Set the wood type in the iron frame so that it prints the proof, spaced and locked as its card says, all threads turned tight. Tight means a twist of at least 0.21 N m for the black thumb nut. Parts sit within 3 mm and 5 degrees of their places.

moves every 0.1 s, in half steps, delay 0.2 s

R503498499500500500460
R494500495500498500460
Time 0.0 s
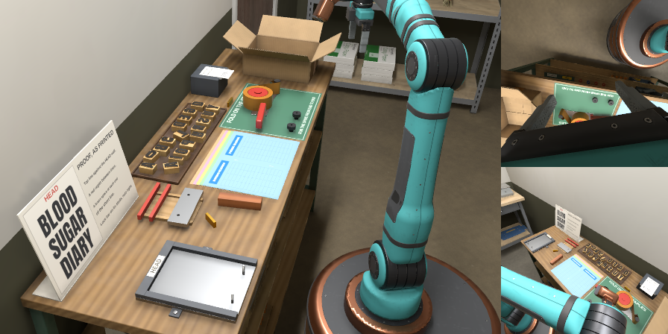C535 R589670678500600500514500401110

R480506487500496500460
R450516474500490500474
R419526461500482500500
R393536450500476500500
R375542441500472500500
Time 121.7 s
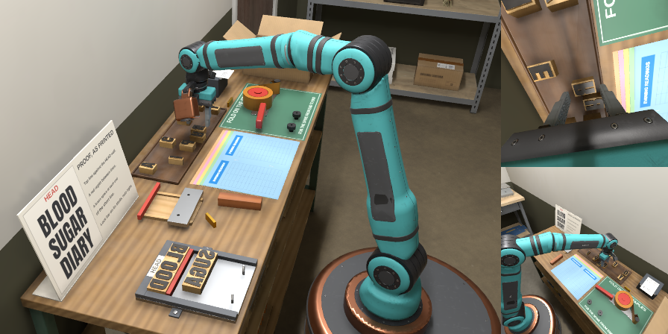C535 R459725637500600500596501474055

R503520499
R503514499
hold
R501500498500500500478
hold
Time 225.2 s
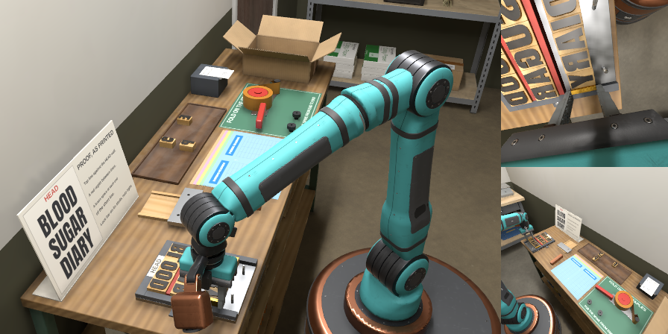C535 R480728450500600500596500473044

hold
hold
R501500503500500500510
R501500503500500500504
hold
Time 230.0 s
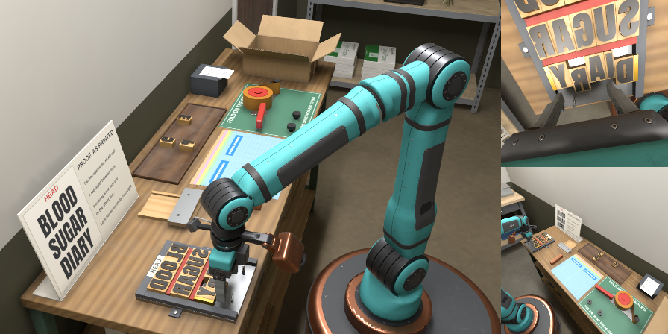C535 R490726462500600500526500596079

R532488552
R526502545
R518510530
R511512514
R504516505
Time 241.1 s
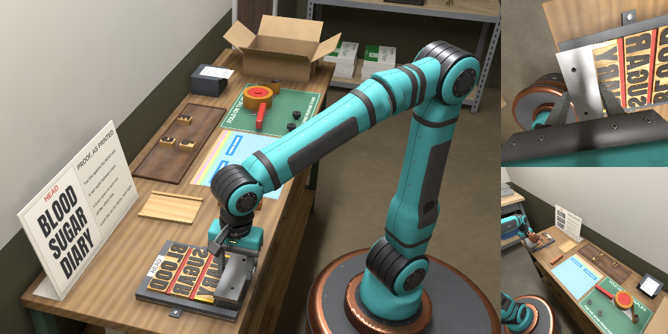C535 R494722466500600500404500526054

R502510501
R502512501
R502512501
R502510501
R502506501
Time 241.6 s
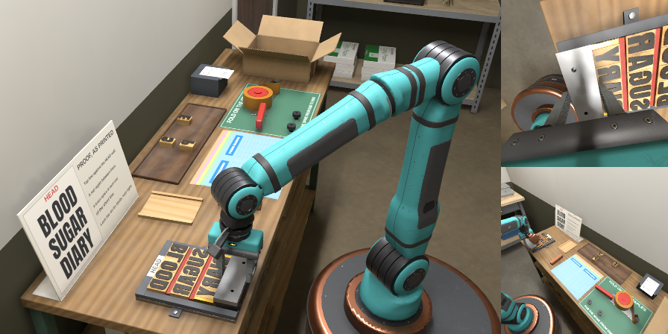C535 R494724466500600499404500526054

R502502501
hold
hold
hold
R501498503500500500510
R501498503500500500508
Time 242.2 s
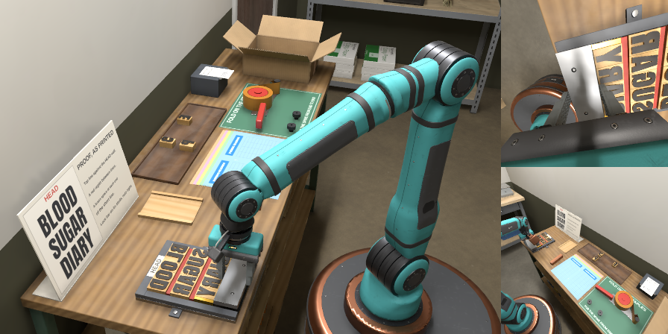C535 R494726466500600499404500526054

hold
R502498501
R502496501
R502490501
R502480501
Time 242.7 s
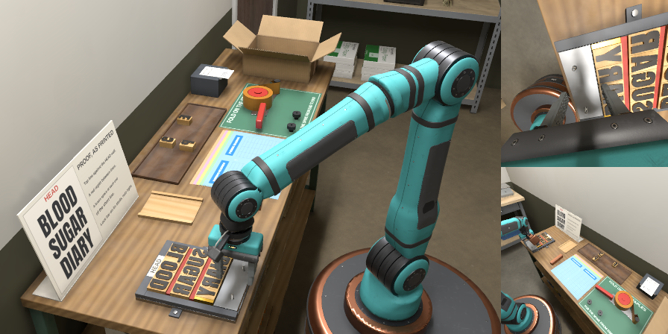C535 R494726467500600499404500526062

R502468501
R505464516500494500500
R513466545500484500500
R521472585500470500480
R532476622500458500500
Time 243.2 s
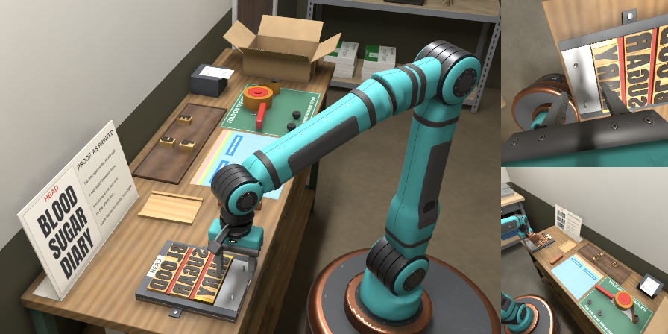C535 R494721468500600499403500525062

R537482643500450500500
R539484652502448501500
R540488655502446501500
R541492656502446501500
R540494658502444501500
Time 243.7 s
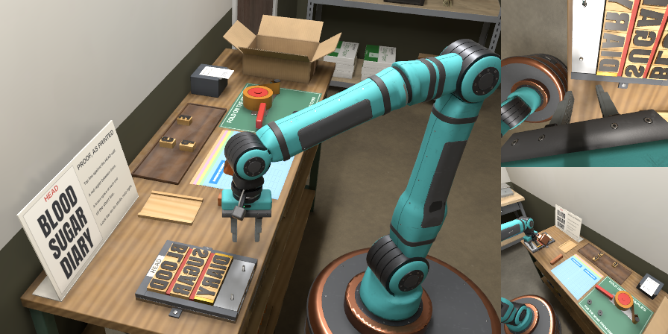C535 R500717494500600498400500493042

R540496658502444501500
R539494657504444502500
R541496656504446502500
R541496656504446502500
R540496658503446499500
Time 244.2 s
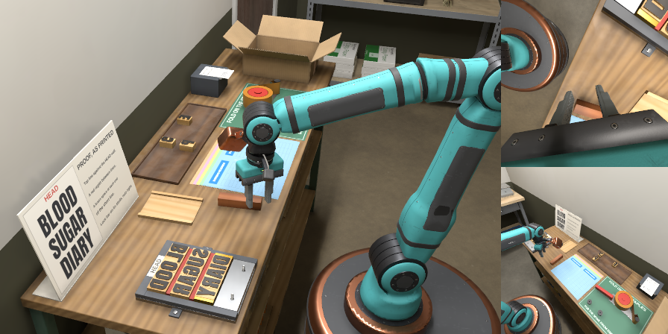C535 R509716530500600498413499450042

R539498657503444499500
R539498657503444499500
R540500658504444502500
R540500658504446502500
R540500658504446502500
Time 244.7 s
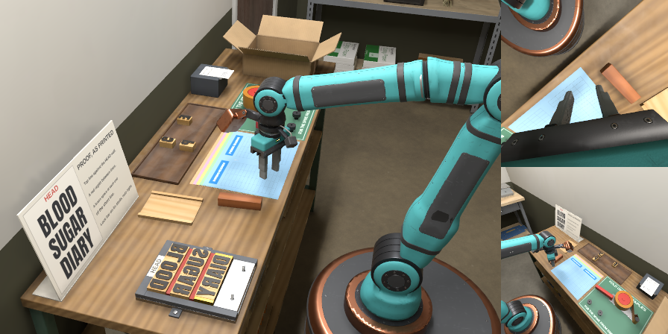C535 R516716559501600498437499422042

R540500658503444499500
R540500658503444499500
R540502658503444499500
R540504658503444499500
R540504658503444499500
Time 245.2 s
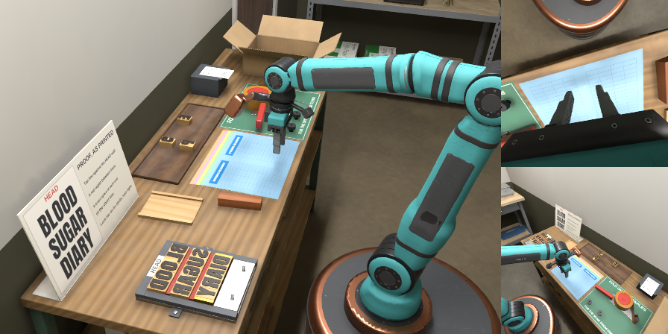C535 R524716592500600499473499404042

R540506658503444499500
R539508657502446501500
R537514652502448501500
R535520642502452501500
R530530617503458499500
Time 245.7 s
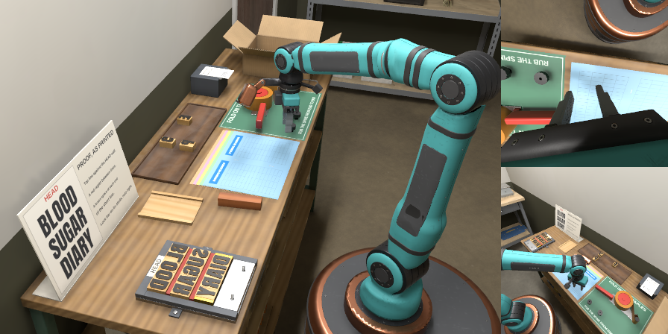C535 R531718625499600499513499401042

R524536584503470499500
R515532550503482499500
R508522524501492498500
R503510508
R501504503
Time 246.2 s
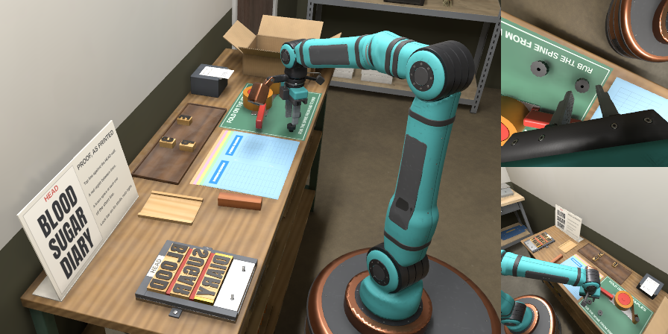C535 R536725646500600500538500407042

hold
R503500499
hold
hold
hold
hold
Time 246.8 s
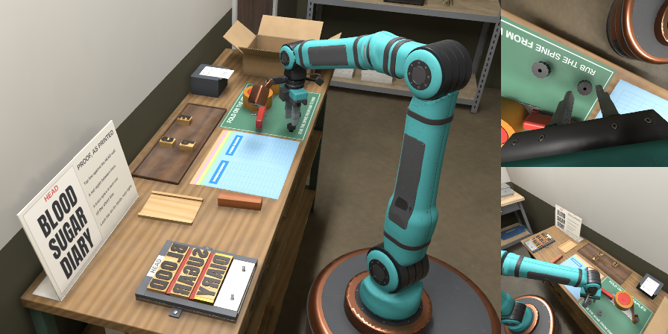C535 R536726646500600500538500407042

hold
hold
R502498496
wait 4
R503504499500484500500
R503512499500470500500
R503522499500470500500
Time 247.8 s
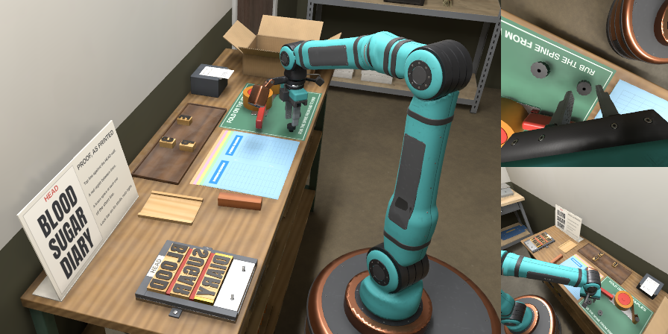C535 R536726646500600500539500408042

R501526498
R501522498
R501516498
hold
R504502497502500501476
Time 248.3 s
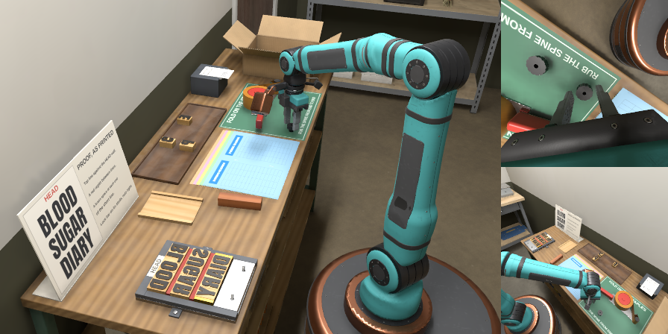C535 R536731646500600500551500414042

hold
hold
hold
R500496500
R501488498
R501478498
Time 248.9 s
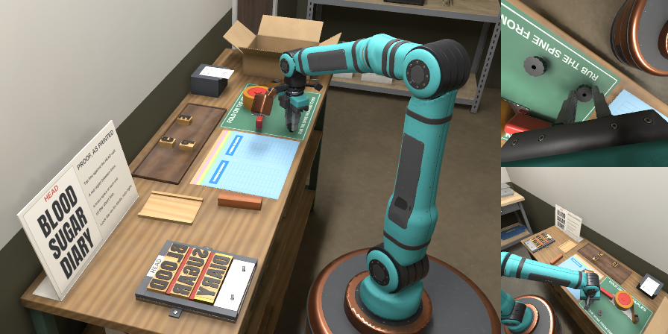C535 R536731646500600500551500414029

R503468499
R502458496
R498440481500494500500
R493426456500486500500
R483424415500470500500
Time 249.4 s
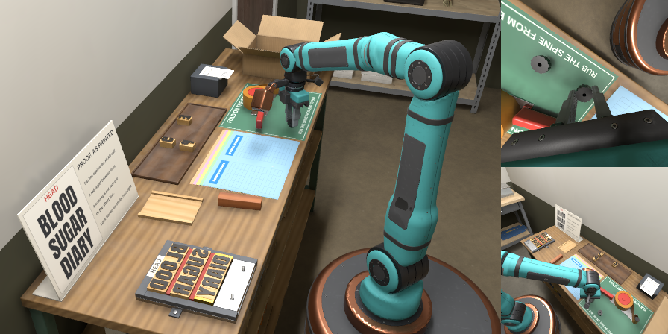C535 R536726646500600500551500414028

R474438379500458500500
R468460353498448499500
R464476342497444501500
R463488340497444501500
R464492338497442501500
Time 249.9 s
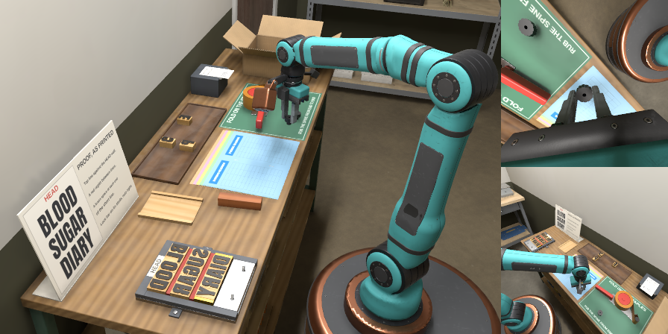C535 R532714625501600501571500430028

R466494339497442501500
R466494339497442501500
R464496338497444501500
R464498338497444501500
R464498338497442501500
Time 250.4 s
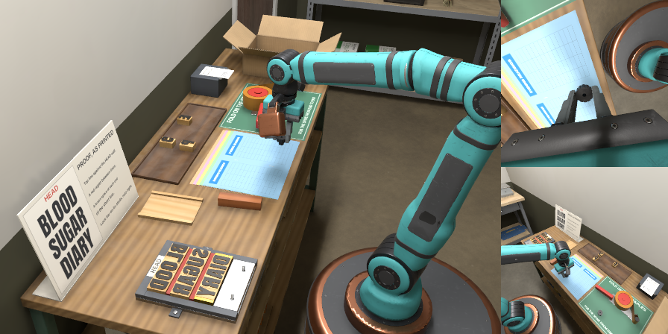C535 R524712591500600501594500465028

R464498338497442501500
R464498338497442501500
R464500338497442501500
R464500338496442500500
R464500338496442500500
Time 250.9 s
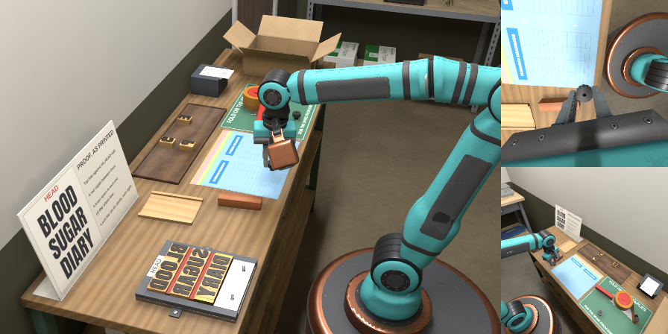C535 R516712554500600502599500511028

R464502338496442500500
R464502338497442501500
R464504338498442499500
R464504338498442499500
R463506340498442499500
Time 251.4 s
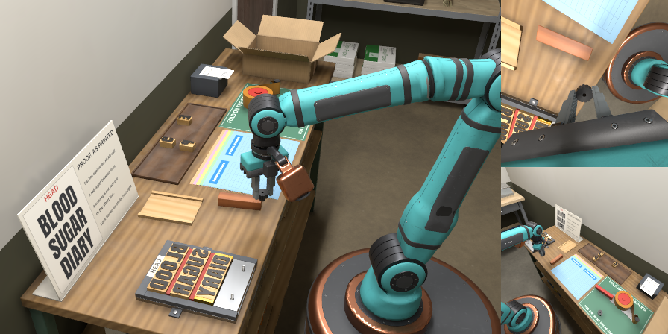C535 R509712523500600501588500547028

R463510340496444500500
R466516348496446500500
R468520360497450501500
R476528389498460499500
R484532422498472499500
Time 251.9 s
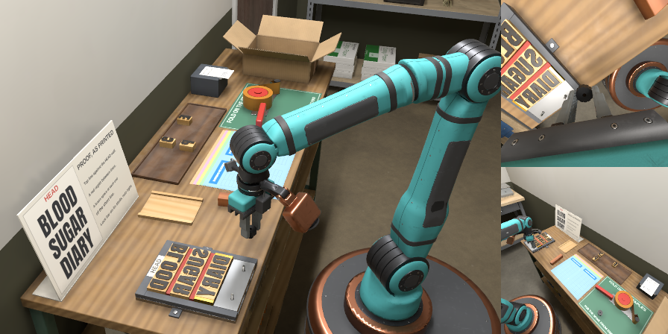C535 R501714490500600501562500578028

R491528457498484499500
R497518480
hold
R501502498
hold
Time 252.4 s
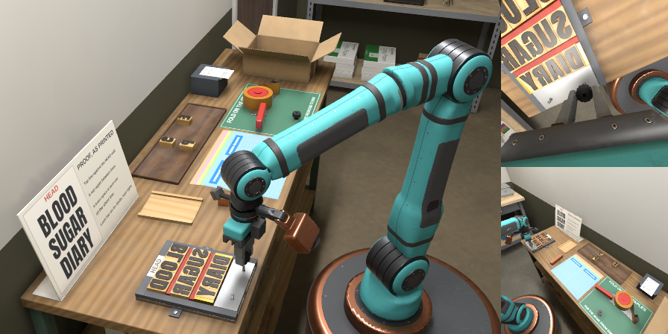C535 R499720477500600500548500588028

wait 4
R501498503
hold
R502500505
hold
R501498503
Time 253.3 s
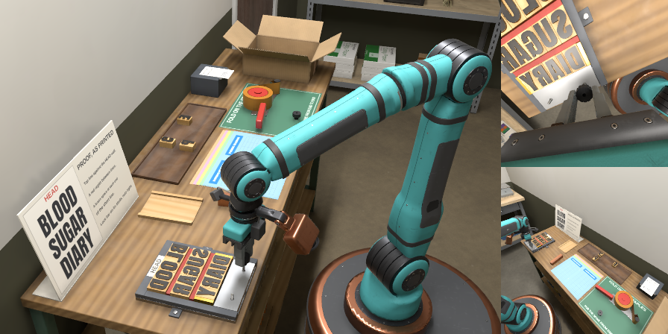C535 R498720477500600500548500588028

hold
hold
R503502499
R504506500
R504510500
R502510501
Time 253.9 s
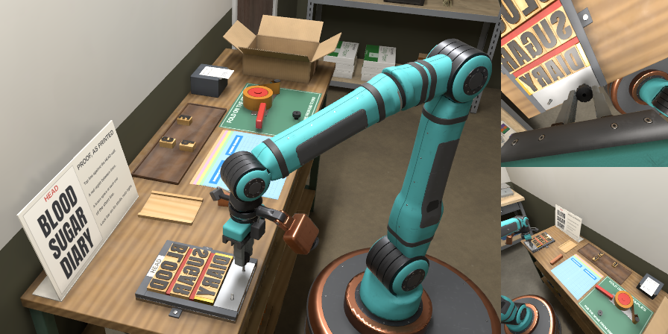C535 R498720477500600500548500588028

R502512501
R502514501
R502514501
R502512501
hold
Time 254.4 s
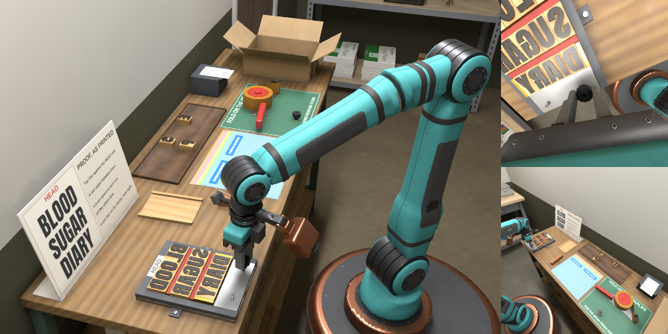C535 R499723477500600500548500588028

hold
hold
R501500503500546500500
R501500503500592500500
R501500503500630500500
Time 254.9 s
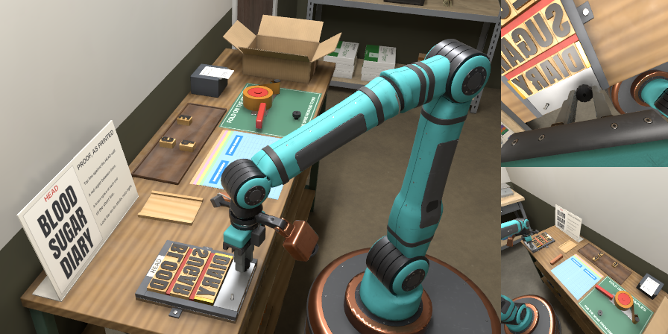C535 R499725477500600500548500588028

R501500503499638502500
R501500503499640502500
R501500503501640503500
R501500503502640501500
R501500503502640501500
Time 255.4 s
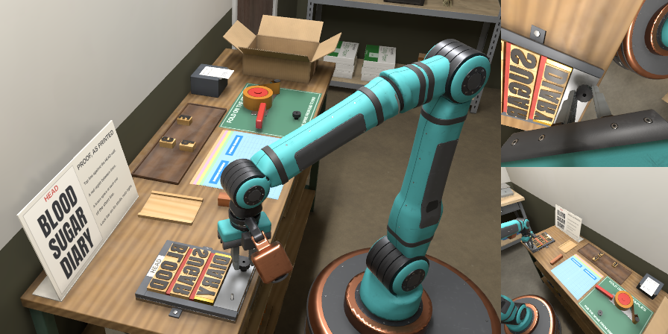C535 R498725477500600500597500524028

R503500504501640503500
R503500504501640503500
R503500504501640503500
R503500504502640501500
R503500504502640501500
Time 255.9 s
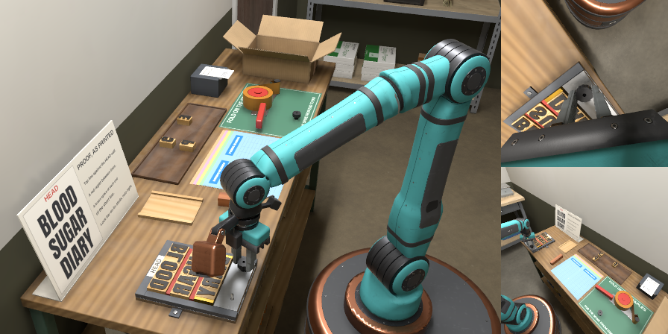C535 R498725477500600500571500429028

R503500504502640501500
R503500504502640501500
R503500504503640499500
R504500502501640498500
R504500502501640498500
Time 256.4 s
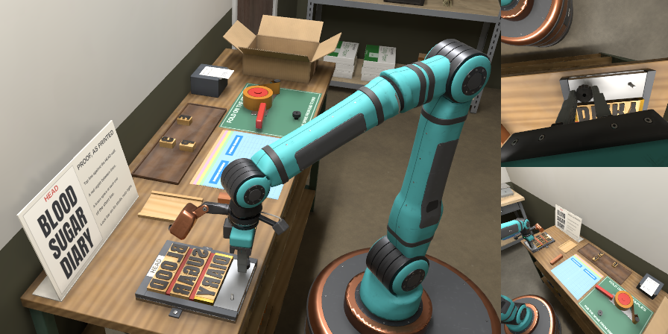C535 R498725477500600499476499403028

R504500502501640498500
R504500502501640498500
R504500502501640498500
R504500502501640498500
R504500502501634498500
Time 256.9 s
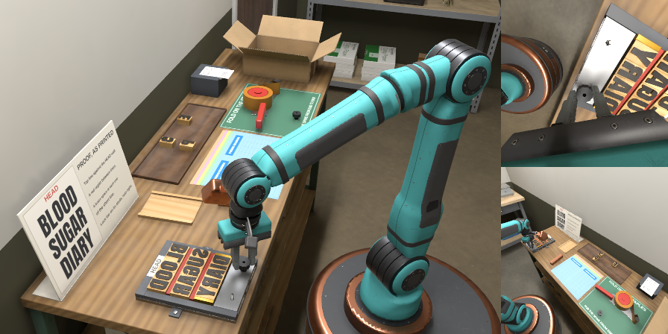C535 R498725477500600499404499471028

R504500502501598498500
R502500501501554498500
hold
hold
hold
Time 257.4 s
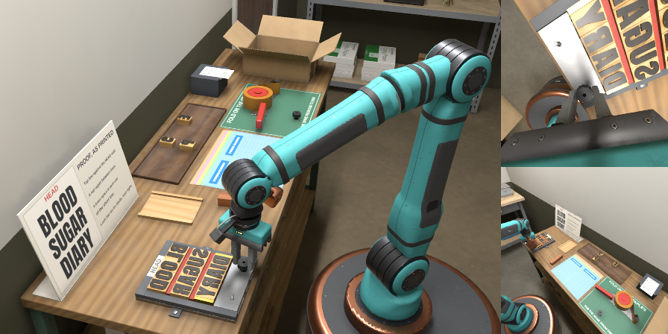C535 R498725477499600500414500551028

R502500501500500500510
hold
hold
hold
R502496501500494500500
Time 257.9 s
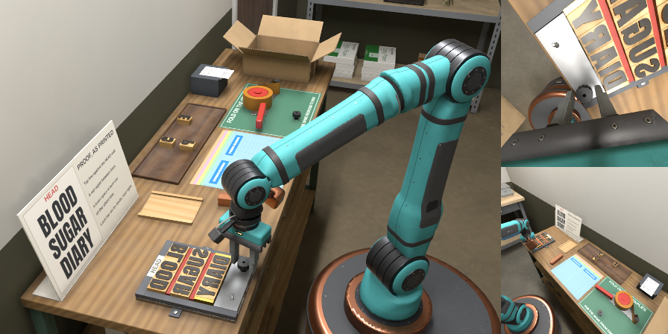C535 R498725477500600500415500553038

R502498501500460500500
R502498501500416500500
R502498501500380500500
R502498501500364500500
R502498501500362500500
R502498501500362500500
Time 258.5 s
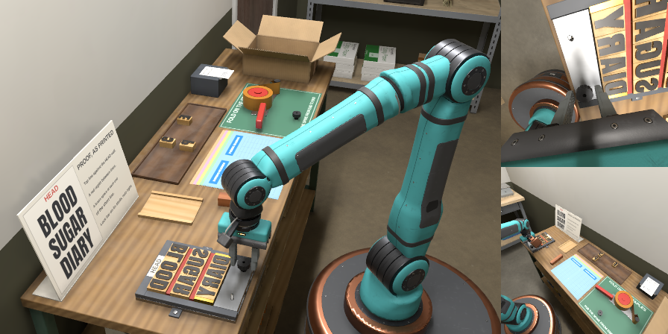C535 R498725477500600500402500517038

R502498501500364500500
R502498501500362500500
R502498501499362502500
R502498501497362501500
R502496501497364501500
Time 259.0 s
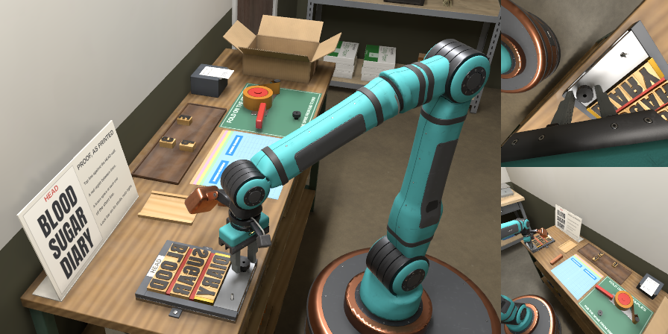C535 R498726477500600501434501425038

R502496501500364500500
R502498501500364500500
R502498501500362500500
R501498503498362499500
R501498503498362499500
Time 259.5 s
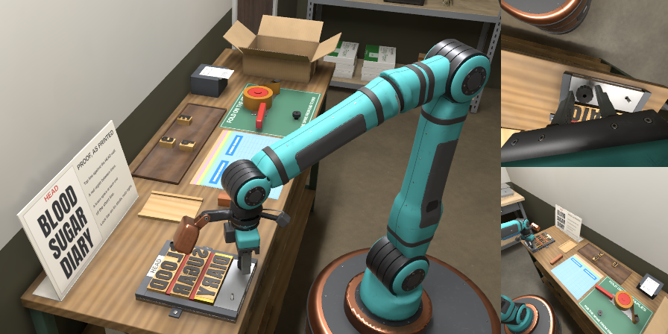C535 R498725477500600501529501404038

R501498503498364499500
R502498501500364500500
R502498501500364500500
R502498501500364500500
R502498501501362498500
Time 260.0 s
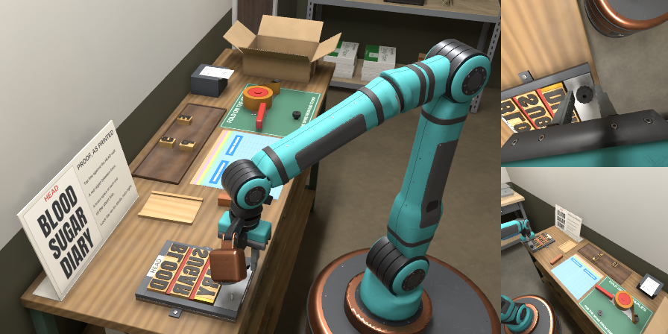C535 R498725477500600500597500474038

R500498500501362498500
R500498500501362498500
R502498501501364498500
R502498501501364498500
R502498501500364500500
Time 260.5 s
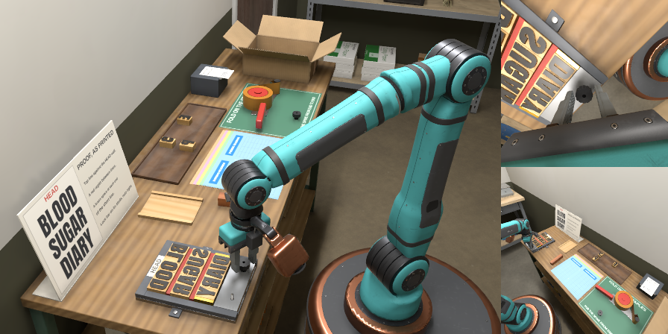C535 R498725477499600500572500569038

R502498501500388500500
R502498501500430500500
hold
hold
hold
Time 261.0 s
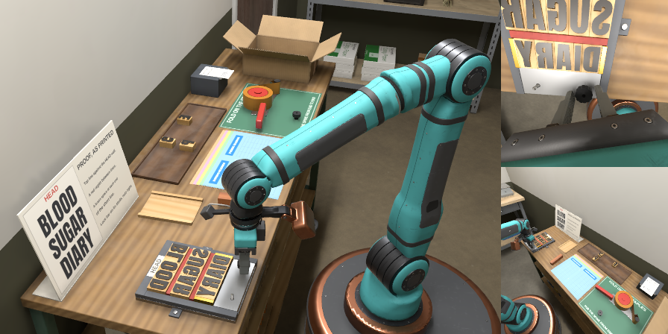C535 R498725477500600500492500600038

hold
R502498501500500500480
hold
hold
hold
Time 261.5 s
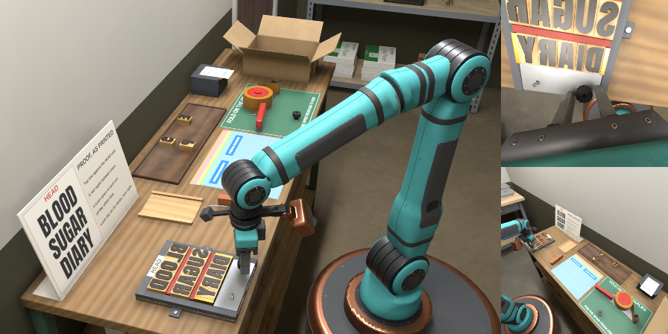C535 R498726477500600500489500599030

R501498503500524500500
R501498503500568500500
R501498503500610500500
R501498503500632500500
R501498503500638500500
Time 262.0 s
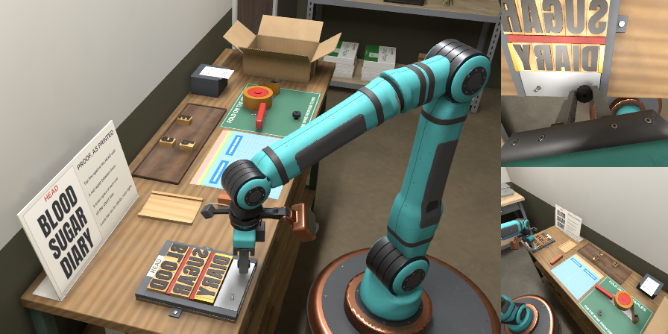C535 R498726477500600500510500599029

R501498503500638500500
R501498503500638500500
R501498503500638500500
R503498504500638500500
R503498504500638500500
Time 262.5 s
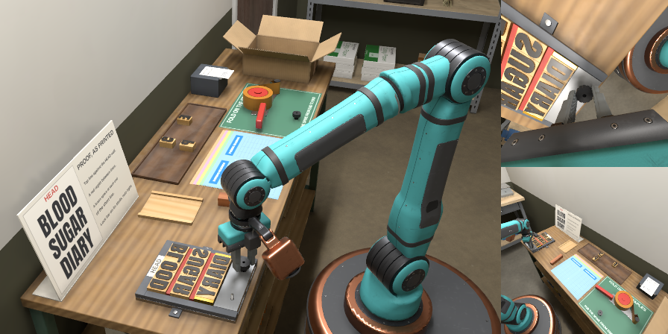C535 R498726477500600500589500545029

R503498504502638501500
R503498504502640501500
R503498504502640501500
R503498504500640500500
R503498504502638501500
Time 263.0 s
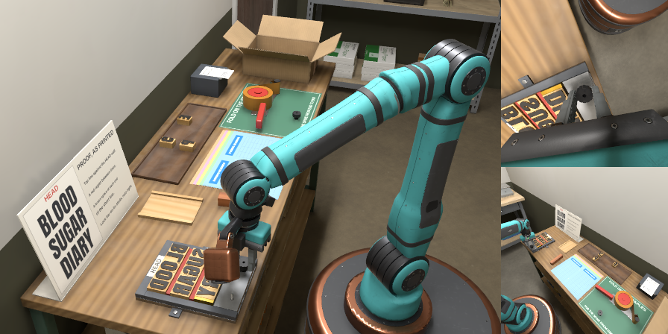C535 R498726477500600500585500447029

R503498504502638501500
R503498504502638501500
R504498502502638501500
R504498502502638501500
R504498502502638501500
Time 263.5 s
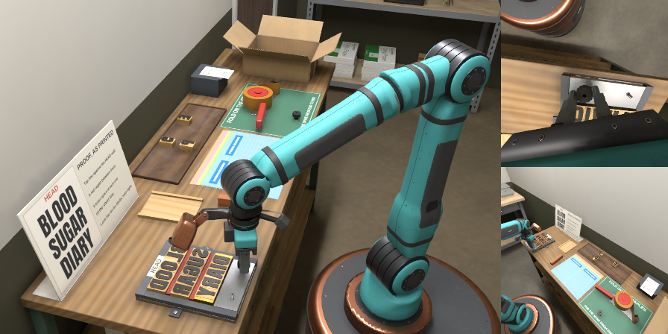C535 R498726477500600499489499401029

R504498502500640500500
R504498502501640498500
R504498502501638498500
R504498502501638498500
R504498502501638498500
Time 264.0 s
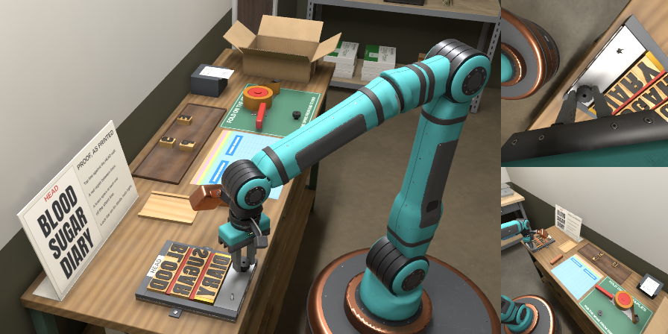C535 R498726477499600500414499448029

R502498501501638498500
R502498501500628500500
R502498501500588500500
hold
hold
